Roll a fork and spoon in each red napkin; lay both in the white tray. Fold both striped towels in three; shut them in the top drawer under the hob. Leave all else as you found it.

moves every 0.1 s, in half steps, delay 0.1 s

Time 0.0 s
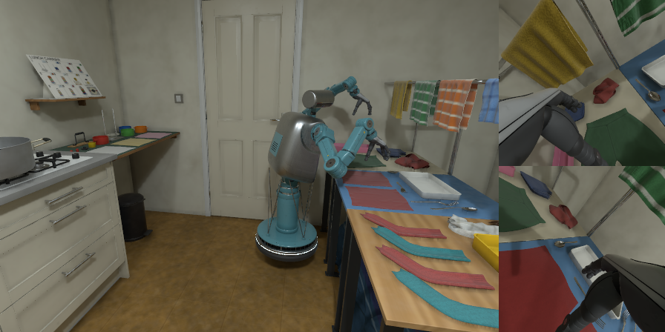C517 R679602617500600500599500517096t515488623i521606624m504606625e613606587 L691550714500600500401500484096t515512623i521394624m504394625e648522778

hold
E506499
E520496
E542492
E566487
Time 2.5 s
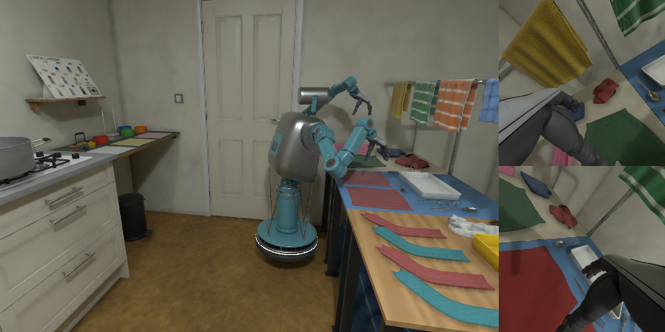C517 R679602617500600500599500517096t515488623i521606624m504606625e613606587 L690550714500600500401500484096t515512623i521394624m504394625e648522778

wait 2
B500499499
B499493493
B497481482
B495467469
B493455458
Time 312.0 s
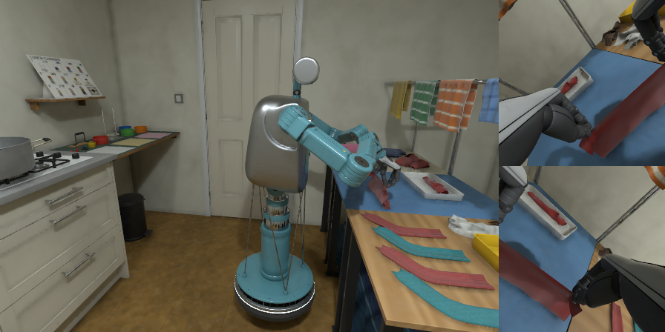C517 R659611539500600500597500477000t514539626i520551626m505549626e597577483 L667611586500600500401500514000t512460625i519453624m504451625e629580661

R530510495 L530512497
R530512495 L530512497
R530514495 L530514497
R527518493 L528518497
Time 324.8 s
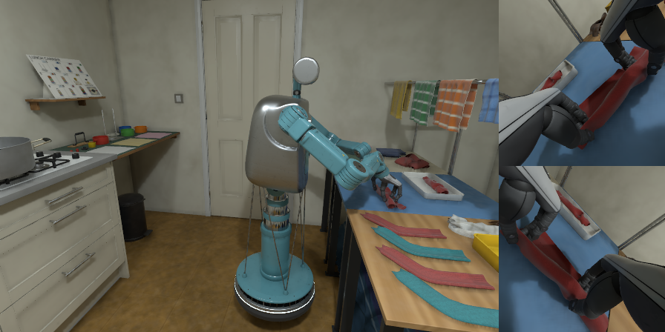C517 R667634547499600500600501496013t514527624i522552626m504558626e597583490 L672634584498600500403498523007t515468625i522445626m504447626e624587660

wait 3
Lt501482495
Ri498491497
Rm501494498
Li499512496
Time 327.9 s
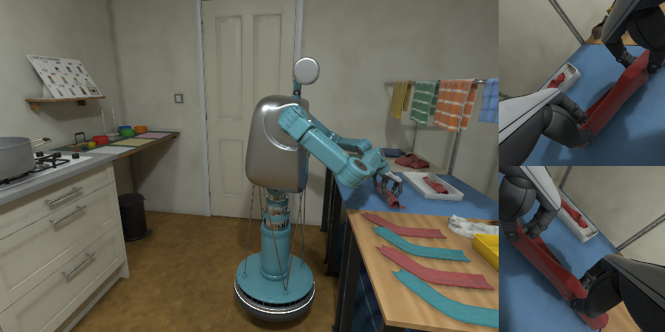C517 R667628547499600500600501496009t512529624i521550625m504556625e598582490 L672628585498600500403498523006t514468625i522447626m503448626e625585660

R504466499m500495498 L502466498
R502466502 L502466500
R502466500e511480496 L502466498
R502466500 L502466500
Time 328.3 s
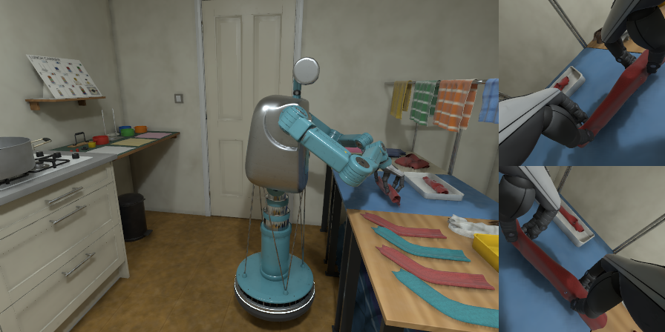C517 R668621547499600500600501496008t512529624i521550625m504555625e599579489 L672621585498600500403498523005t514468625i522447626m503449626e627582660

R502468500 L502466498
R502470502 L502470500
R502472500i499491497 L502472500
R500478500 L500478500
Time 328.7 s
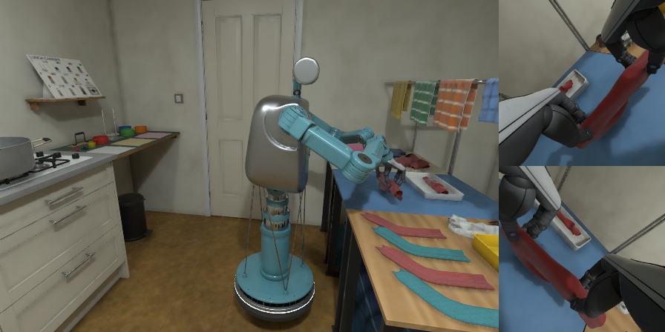C517 R668614547499600500600501496008t512529624i521550625m504554625e601576488 L673614584498600500403498523002t514466625i522447626m503449626e629579660

R500484500t504515496m501495498 L500484500
Rt504516496i499490496 L500492500
Rt504517496m500495498
hold
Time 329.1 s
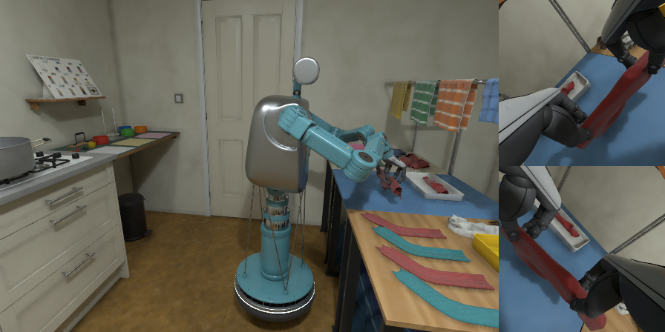C517 R668611547499600500600501496008t512528624i521549625m505553625e602574488 L673611584498600500403498523002t514465625i522447626m503450626e630578659

hold
hold
hold
hold
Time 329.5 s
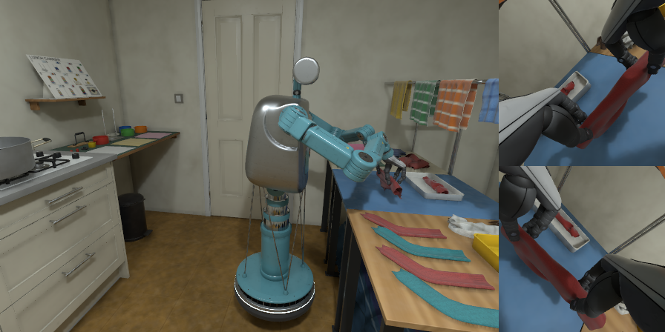C517 R668612547499600500600501496008t512529625i522549625m504553625e602574488 L673611584498600500403498523001t514465625i522447626m503450626e630578659

hold
R498504500 L498504500
R494508501 L494510501
R490514502 L488516502
R486518503 L486520503
R484524503 L484524503
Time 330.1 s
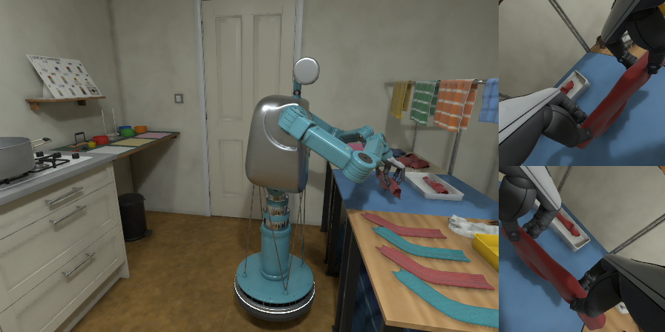C517 R667613547499600500600501496008t512529625i522549625m504553625e601575488 L672613585498600500403498523001t514465624i522447626m503450626e629579660

R482526503m501495498 L482524503
R482526503 L480526504
R482526503 L482526503
R482528503 L482528503e492508510
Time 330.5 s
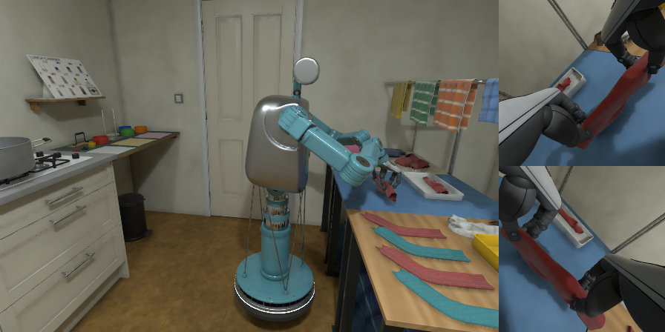C517 R663618548499600500600501496008t512529625i522549625m504553625e599578487 L668618585498600500403498523001t514464624i522447626m503450626e627582661

R482528503 L482528503
R482528503 L484526503
R484528503 L484528503
R486528503e492506499 L484528501
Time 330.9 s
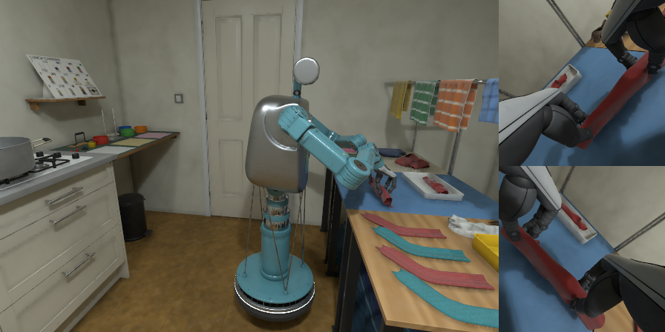C517 R660624548499600500600501496008t512529625i522549625m504553625e596582487 L665624586498600500403498523001t514464624i522447626m503450626e625584663

R486528503 L486528503
R488526502 L486528503
R490524502 L490524502
R492520501 L492518501
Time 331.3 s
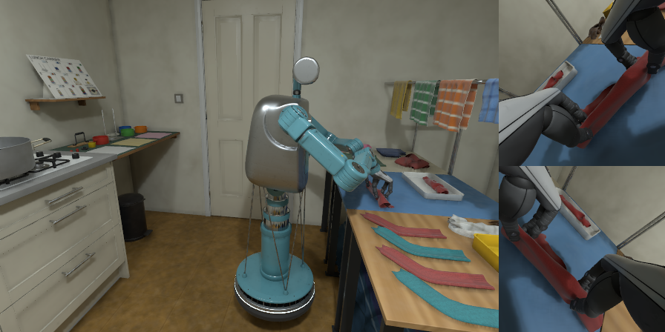C517 R657630549499600500600501496008t512529625i522549625m504553625e594584487 L662630586498600500403498523001t514464624i522447626m503450626e622587664

R494514501 L494514501
hold
hold
L500502500
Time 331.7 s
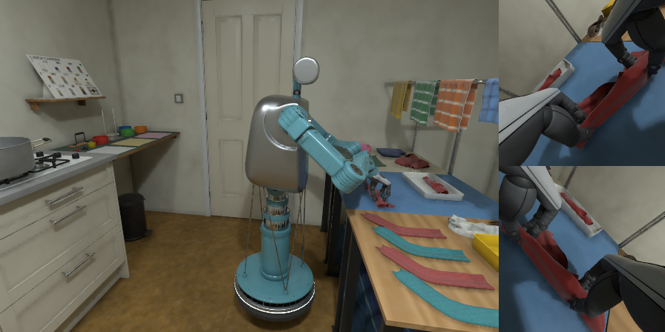C517 R656633549499600500600501496008t512529625i522549625m504553625e593585487 L660633587498600500403498523000t514464624i522448626m504450626e621588664

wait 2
R504502499t504515497i499494498m500498499
R506502501t503503499i500509501m500510501
R506500501t503490500i500525501m500517500
R506500499t503484500i500529500m500520500
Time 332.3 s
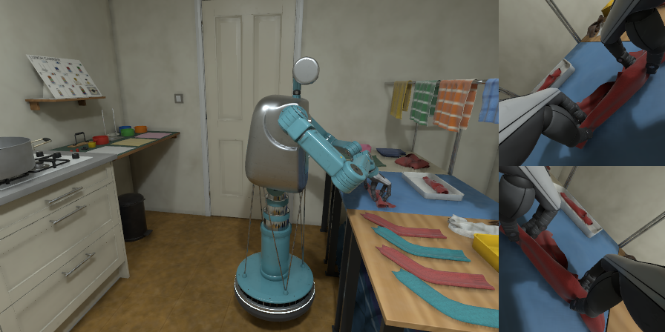C517 R656633549499600500600501496009t512529625i522550626m504555625e593585487 L660633587498600500403498523000t514464624i522448626m504450625e621588664

R508500499t501483500i499524499m500516500
R506498501t500491500m500513500
R506498501m500507500
R506500499i500501500
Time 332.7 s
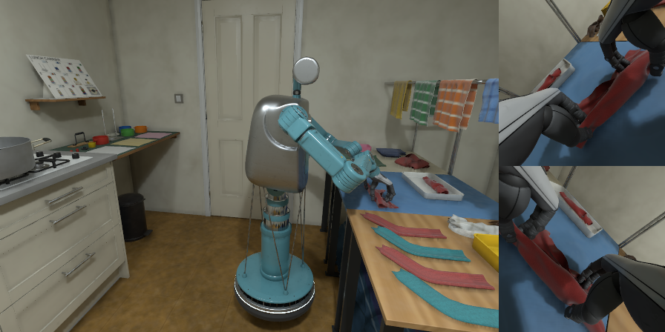C517 R657633549499600500600501496049t515514625i521579625m504576626e594585488 L660633587498600500403498523000t515464624i522448625m504451625e621588664

R508500499
R508498501
R506498501
R506500499
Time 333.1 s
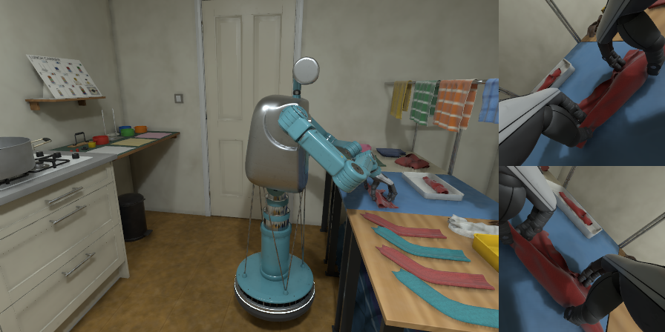C517 R659633549499600500600501496052t515513625i521580625m504580625e594584488 L660633587498600500403498523000t515464624i522448625m504451625e621588664

R504500499
hold
hold
hold
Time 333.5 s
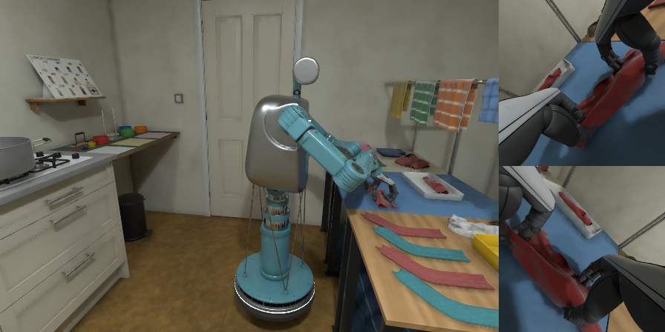C517 R660633549499600500600501496052t515513625i521580625m504580625e595584489 L660633587498600500403498523000t515464624i522448625m504451625e621588664

hold
hold
R500488500
R500476500
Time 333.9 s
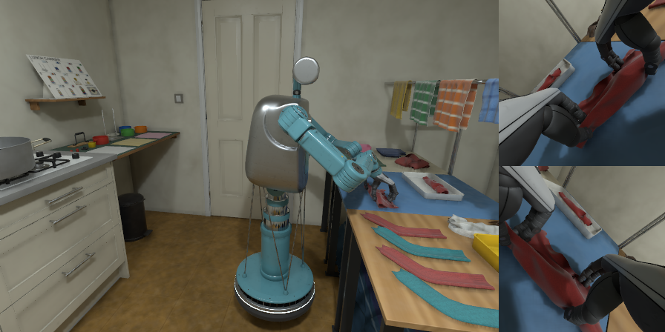C517 R660633549499600500600501496052t515513625i521580625m504580625e595584489 L660633587498600500403498523000t515464624i522448625m504451625e621588664

R500468500
R500470500
R500470500
R500472498
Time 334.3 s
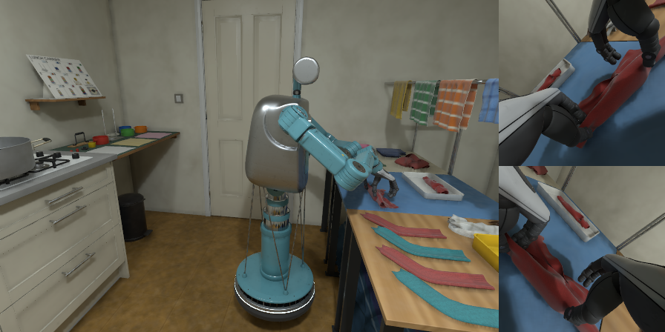C517 R660627549499600500600501496052t515513625i521580625m504580625e596583488 L660633587498600500403498523000t515463624i522448625m504451625e621588664

R500482500
hold
hold
hold
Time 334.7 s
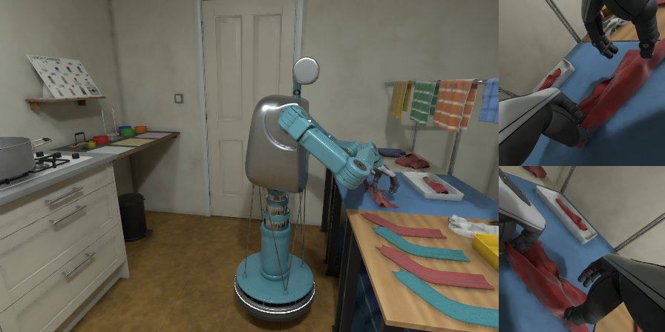C517 R660623549499600500600501496052t515513625i521580625m504580625e597581488 L660633587498600500403498523000t515463624i522448625m504451625e621588664

R491506496500504500500t500501500i500499500m500499500
R482512493500506500500t501506500i500497500m500498500e492502491
R476516490500506500500t500503500i500498500
R478512492500506500500t500503500
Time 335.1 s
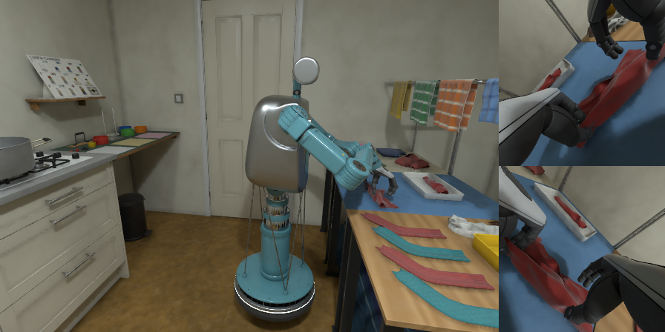C517 R657625548499600500600501493048t515515625i521579625m504579625e596582487 L660633587498600500403498523000t515463624i522448625m504451625e621588664

R487508494t500507499i500495500m500496500
Rt500502500i500499500m500499500
Rt500507499i500495500m500497500
Rt500498500i500501500m500499500
